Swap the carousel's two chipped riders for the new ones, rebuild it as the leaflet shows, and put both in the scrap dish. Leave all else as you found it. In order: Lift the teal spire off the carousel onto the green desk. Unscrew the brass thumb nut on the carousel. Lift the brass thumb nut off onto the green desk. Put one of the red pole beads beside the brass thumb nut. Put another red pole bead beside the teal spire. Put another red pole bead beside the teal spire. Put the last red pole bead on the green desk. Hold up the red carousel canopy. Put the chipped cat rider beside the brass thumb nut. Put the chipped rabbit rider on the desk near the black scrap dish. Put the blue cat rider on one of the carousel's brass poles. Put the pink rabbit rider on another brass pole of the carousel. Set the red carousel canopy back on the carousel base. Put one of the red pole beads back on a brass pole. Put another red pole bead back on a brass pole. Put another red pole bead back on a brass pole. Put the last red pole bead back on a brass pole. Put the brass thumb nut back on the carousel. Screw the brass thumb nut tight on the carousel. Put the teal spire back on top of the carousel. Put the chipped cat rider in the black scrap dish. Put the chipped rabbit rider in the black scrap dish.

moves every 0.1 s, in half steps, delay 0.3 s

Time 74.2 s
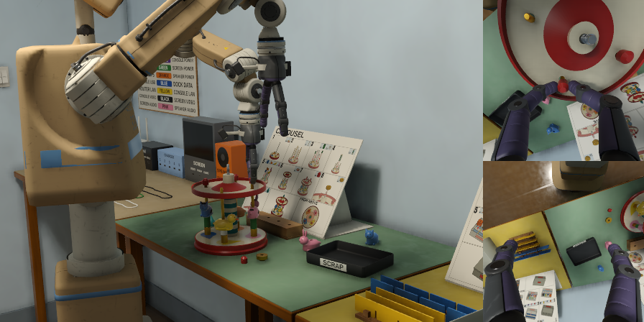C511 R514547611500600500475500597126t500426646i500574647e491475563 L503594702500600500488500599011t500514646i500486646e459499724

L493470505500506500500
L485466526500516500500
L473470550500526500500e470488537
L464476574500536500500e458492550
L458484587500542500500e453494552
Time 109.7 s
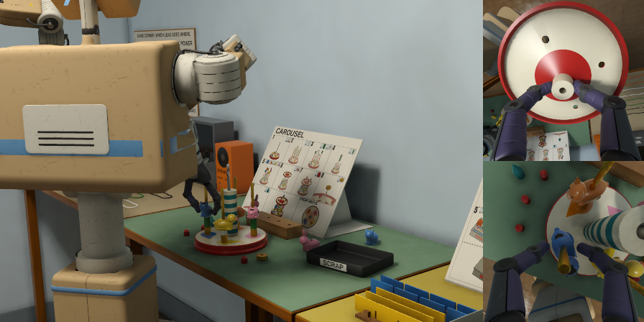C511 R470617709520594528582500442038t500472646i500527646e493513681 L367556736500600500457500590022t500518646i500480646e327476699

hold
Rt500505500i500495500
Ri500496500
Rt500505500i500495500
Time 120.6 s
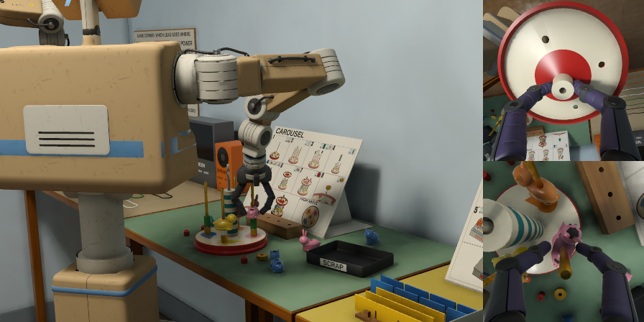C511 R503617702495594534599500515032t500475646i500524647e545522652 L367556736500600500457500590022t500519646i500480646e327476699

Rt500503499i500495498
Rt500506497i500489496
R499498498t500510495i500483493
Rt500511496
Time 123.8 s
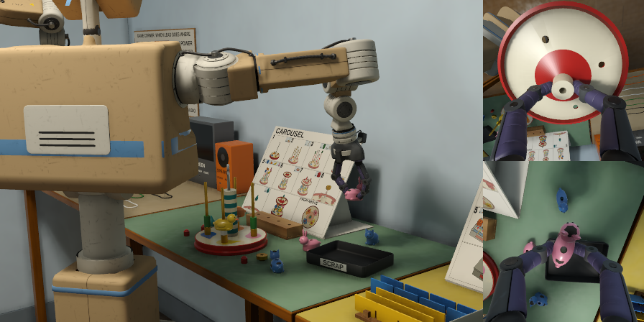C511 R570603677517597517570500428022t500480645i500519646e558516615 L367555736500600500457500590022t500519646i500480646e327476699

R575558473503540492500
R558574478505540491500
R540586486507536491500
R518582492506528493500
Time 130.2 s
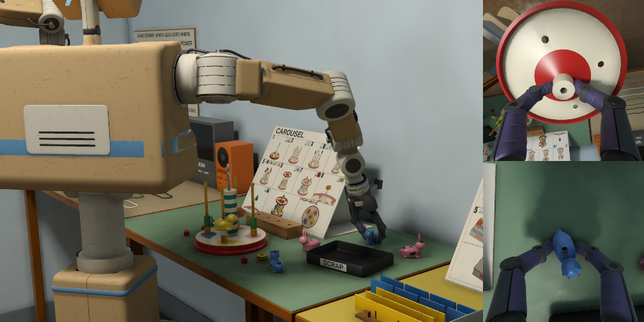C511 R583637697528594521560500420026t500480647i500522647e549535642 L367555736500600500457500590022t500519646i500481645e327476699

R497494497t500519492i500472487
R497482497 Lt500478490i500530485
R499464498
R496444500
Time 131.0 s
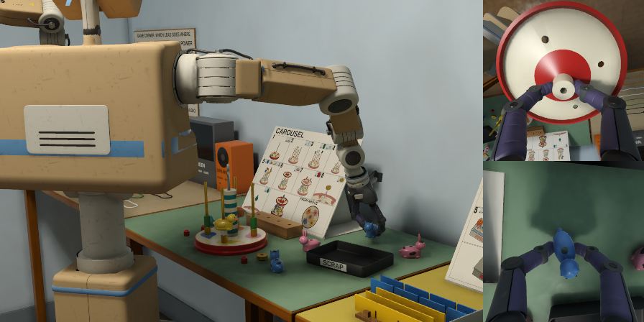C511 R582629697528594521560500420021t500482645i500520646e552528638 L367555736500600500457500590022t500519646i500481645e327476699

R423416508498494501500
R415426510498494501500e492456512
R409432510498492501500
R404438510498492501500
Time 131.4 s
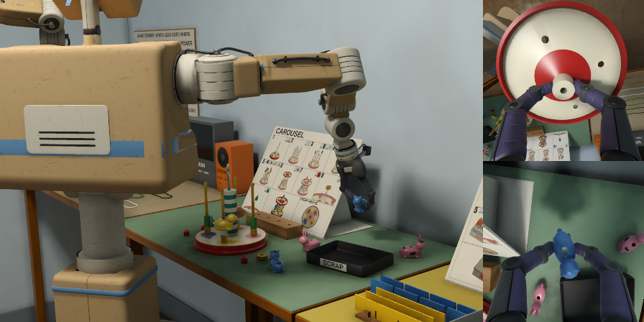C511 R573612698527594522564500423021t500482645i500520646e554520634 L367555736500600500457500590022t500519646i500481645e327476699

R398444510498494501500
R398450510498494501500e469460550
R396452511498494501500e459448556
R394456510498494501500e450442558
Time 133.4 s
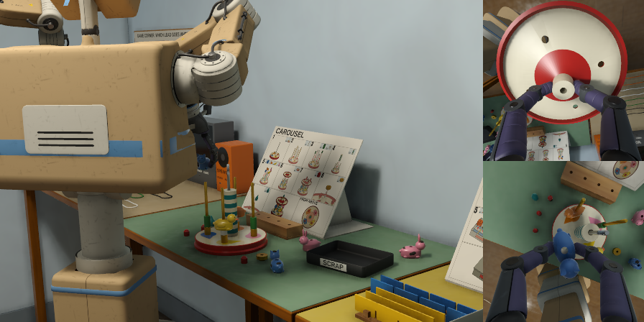C511 R470586710520594527581499441021t500482645i500520646e496490674 L366556736500600500457500590022t500519646i500481646e327476699

hold
hold
hold
R503498497
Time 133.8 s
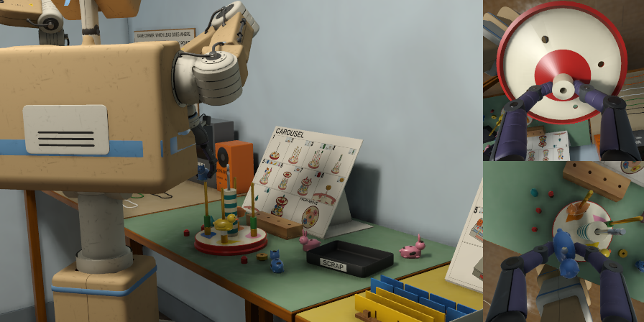C511 R470592710520594528582500442021t500482645i500520646e496493675 L367556736500600500457500590022t500519646i500481646e327476699

R505498496
R505498496
hold
hold
R501498497
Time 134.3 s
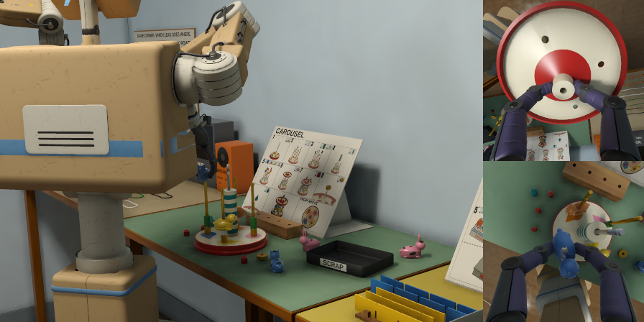C511 R470592710520594528582500442021t500482645i500520646e496493675 L367556736500600500457500590022t500519646i500481646e327476699

R502502499
R502506499
R503506497
R502504495
R500504496
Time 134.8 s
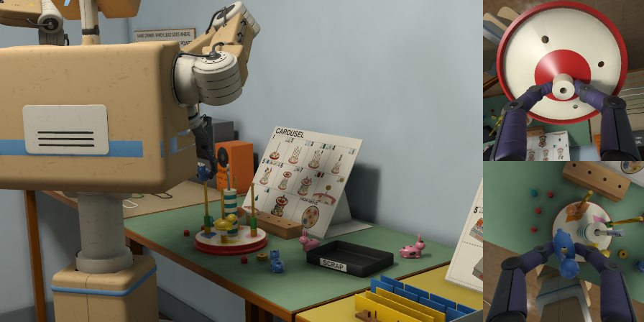C511 R470593710520594528582500442021t500482645i500520646e496494676 L367556736500600500457500590022t500519646i500481646e327476699

R501504497
R501504497
R501504497
hold
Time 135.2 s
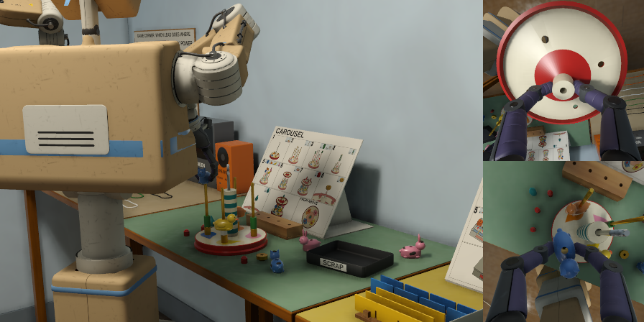C511 R470594710520594528582500442021t500482645i500520646e496495676 L367556736500600500457500590022t500519646i500481646e327476699

hold
hold
R501520497
R501542497
R503554497
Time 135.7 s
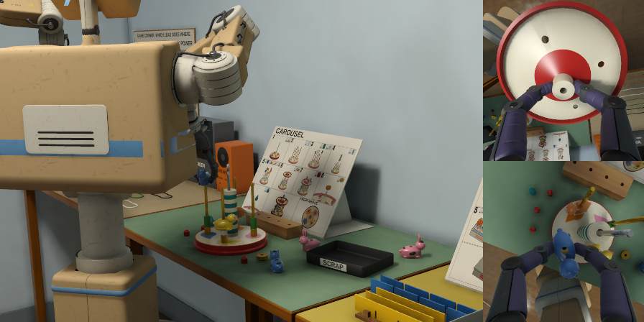C511 R470595710520594528582500442021t500482645i500520646e496496676 L367556736500600500457500590022t500519646i500481646e327476699

R503562497
R501560497502500499500
R500556496
R500542496
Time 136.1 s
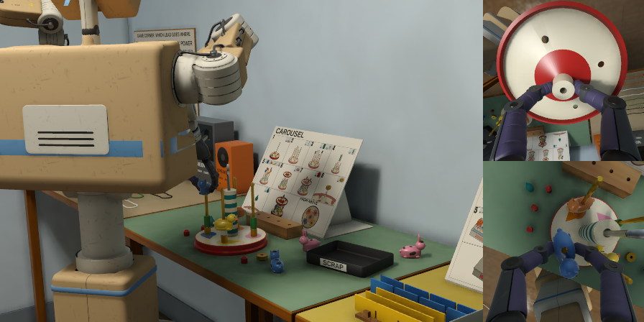C511 R470605710520594527582500442021t500482645i500520646e494505679 L367556736500600500457500590022t500519646i500481646e327476699

R501524497
R501510497
hold
hold
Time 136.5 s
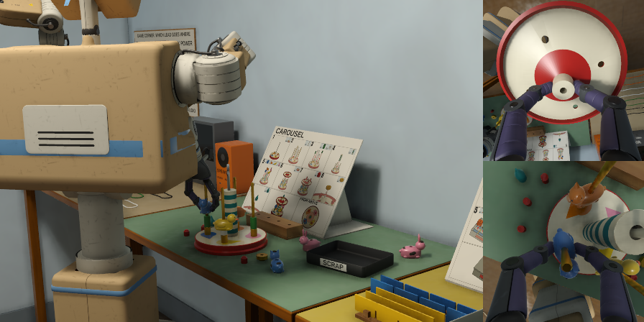C511 R470616710520594528582499442021t500482645i500520646e493512681 L367556736500600500457500590022t500519646i500481646e327476699

hold
Rt500514495i500478492
Rt500505499i500492498
Rt500499500i500501500
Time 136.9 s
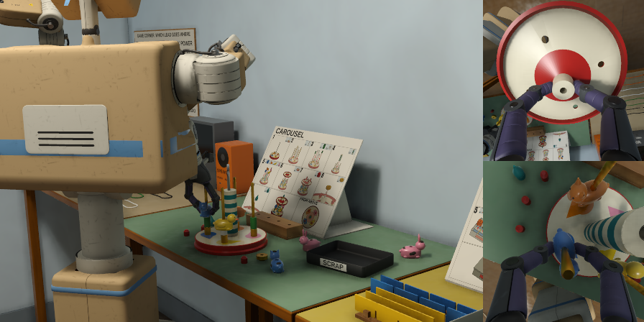C511 R470618710520594528582500442021t500482645i500520646e493513681 L367556736500600500457500590022t500519646i500481646e327476699

Rt500497500i500503500
Rt500495500i500505500
Rt500493500i500506500
Ri500504500
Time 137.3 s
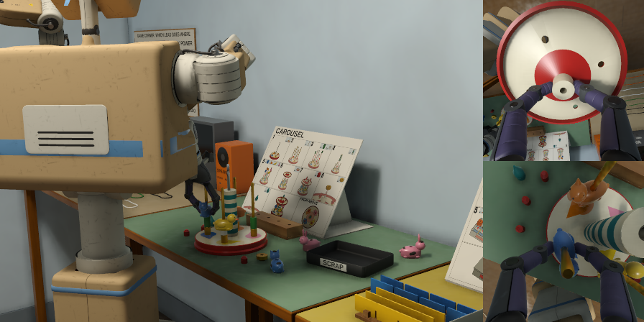C511 R470618710520594528582500442024t500480646i500521646e493513681 L367556736500600500457500590022t500519646i500481646e327476699

hold
R501494497
R501474497
R501452497
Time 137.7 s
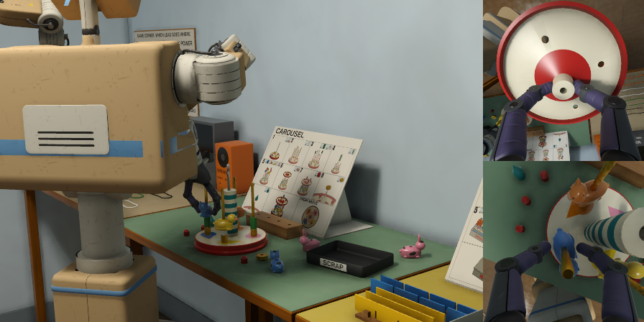C511 R470618710520594528582500442037t500473646i500527646e493513681 L367556736500600500457500590022t500519646i500481646e327476699

R501430497
R503414497
R503408497 Lt500477490i500529487
R501408497
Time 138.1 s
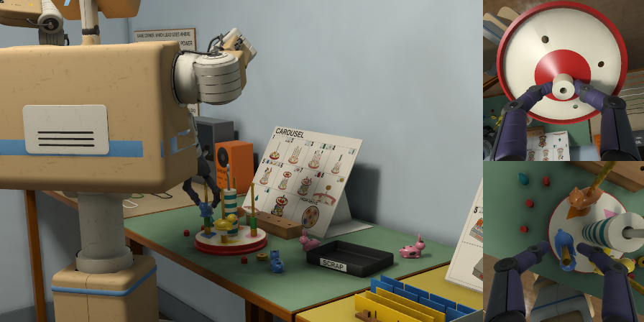C511 R470611710520594528582500442037t500473646i500527646e494509680 L367556736500600500457500590022t500519646i500481646e327476699

R505408496498508501500
R511406495496514502500e507434469
R528416488496520502500e511432463
R548434480498522501500e528450464
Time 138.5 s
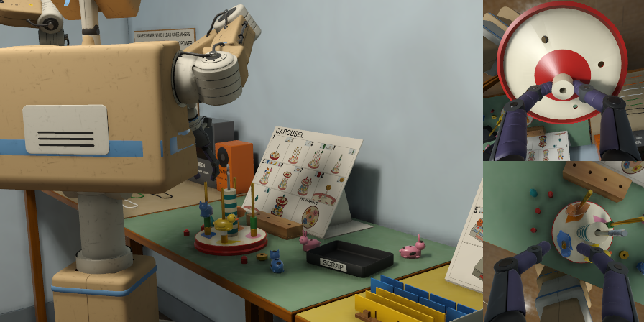C511 R471591710520594528581500442037t500473646i500527646e497495676 L367556736500600500457500590022t500518646i500480646e327476699

R572462474498524501500e550476470
R589492469496526502500e563496476
R594516465496526502500
R592530466498528501500
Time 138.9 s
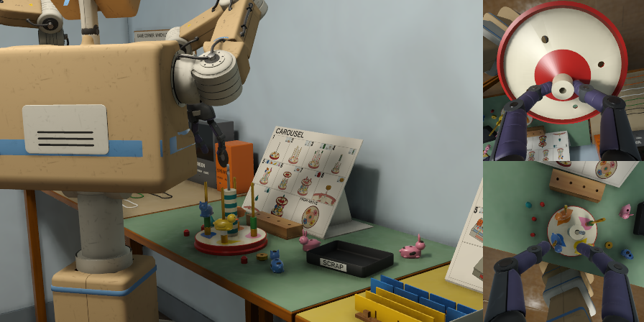C511 R481574706523594523570501429037t500473646i500527646e505481667 L366556736500600500457500590022t500518646i500480646e327476699

R590540467500528500500
R586544468500526500500
R586550466500526500500
R585554469499528498500
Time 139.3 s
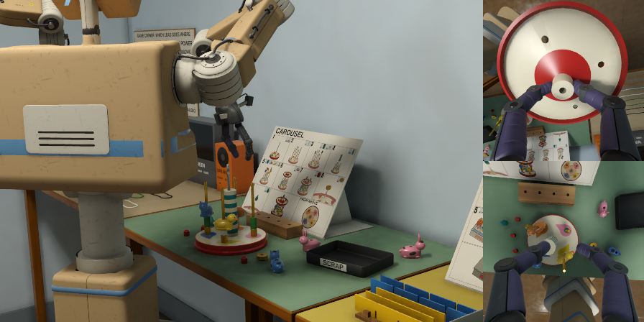C511 R501580700526595517554500416037t500473646i500527646e520485662 L367556736500600500457500590022t500518646i500480646e327476699

R585556469499528498500
R580556469501528497500
R578562469501528497500
R571564472501526497500
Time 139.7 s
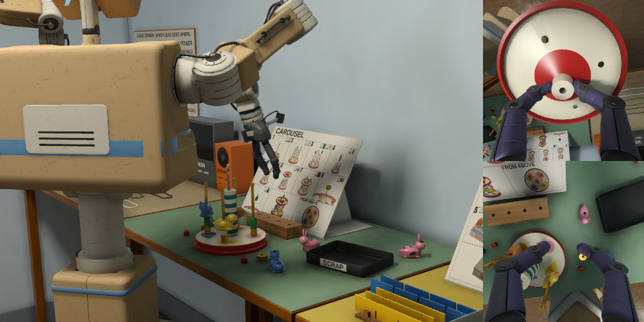C511 R520593693529595510535499407037t500473646i500527646e532494658 L367556736500600500457500590022t500518646i500480646e327476699

R563572476503526497500e532572489
R554578479502524495500e528580490
R535566485501520497500
R514548492501514497500
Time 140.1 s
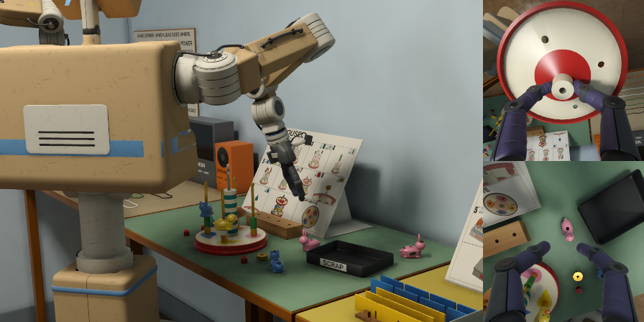C511 R536608687532595504515499401037t500473646i500527646e541507655 L367556736500600500457500590022t500518646i500480646e327476699

R501524497e497530508
R497504499502502499500e502516499
Re500504500
hold
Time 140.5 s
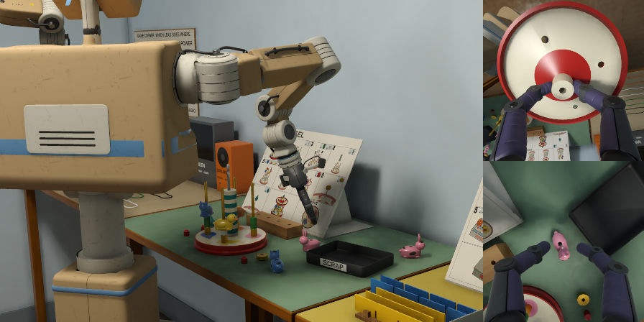C511 R541619685534594501504499400037t500473646i500527646e542516655 L367556736500600500457500590022t500518646i500480646e327476699

R499498498
hold
hold
R497496499
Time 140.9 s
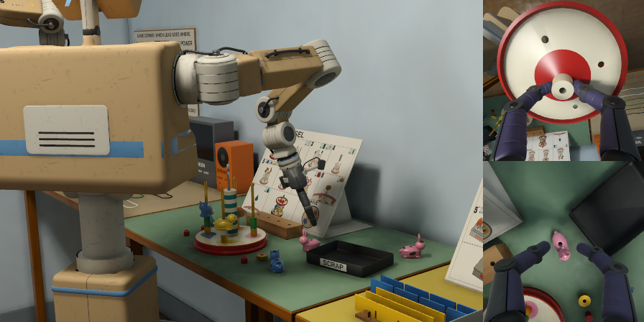C511 R541619686534594501504500400037t500473646i500527646e542518655 L367556736500600500457500590022t500518646i500480646e327476699

R496496500
hold
hold
hold
R499522503500496500500t500498500i500502500
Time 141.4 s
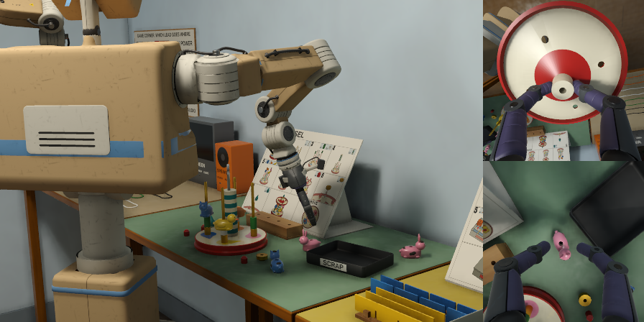C511 R540619686534594501504500400037t500473646i500527646e542517655 L367556736500600500457500590022t500518646i500480646e327476699

R498546505500492500500e494546507
R497562503t500498500e495560504
R498564501502496499500e494562500
R499554498e492550501
R499536498
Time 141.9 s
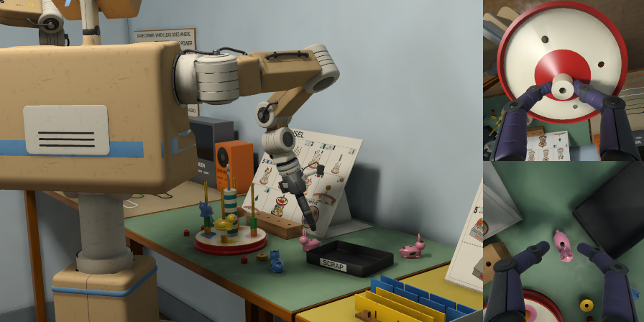C511 R540625687534594502507499400040t500472646i500528646e542522656 L367556736500600500457500590022t500518646i500480646e327476699

R499516498
hold
hold
hold
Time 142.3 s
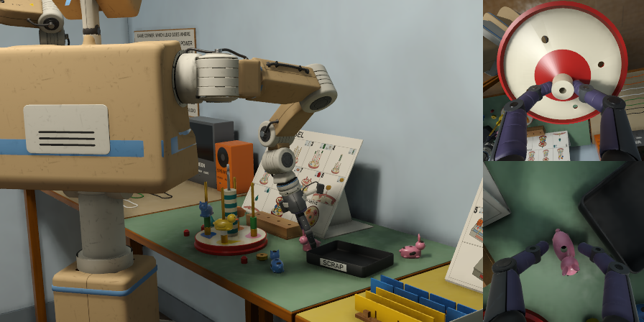C511 R540637687534594502508499400041t500471646i500529646e540532656 L367556736500600500457500590022t500518646i500480646e327476699

Rt500505500i500495500
hold
Rt500505500
Rt500505500i500495500
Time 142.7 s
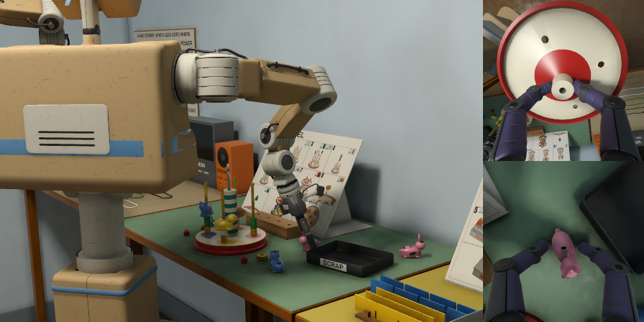C511 R540637687534594503509500400041t500471646i500529646e540533656 L367556736500600500457500590022t500518646i500480646e327476699

Rt500505500i500495500
Rt500505500
Rt500502500i500499500
Rt500506498i500490497
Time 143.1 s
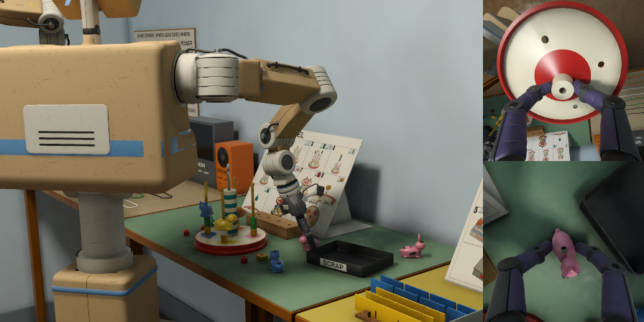C511 R540637687534594503509500400028t500478646i500523646e540533656 L367556736500600500457500590022t500518646i500480646e327476699

Rt500513495i500479492
Rt500519492i500472487
hold
R499496498t500519492i500473488
